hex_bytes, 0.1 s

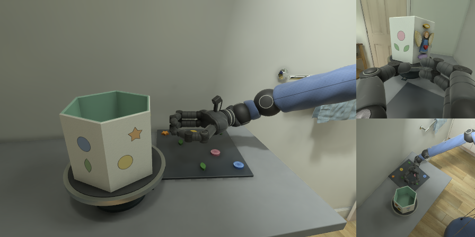R -1 281 527, -86 0 -51, -51 0 86, 18, tips 0 -21 159, 15 19 160, -15 19 160. Camera 408, 1 42 91, 100 -2 0

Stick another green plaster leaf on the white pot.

8097F77EE7FE800800E1F800800800800800800800800800
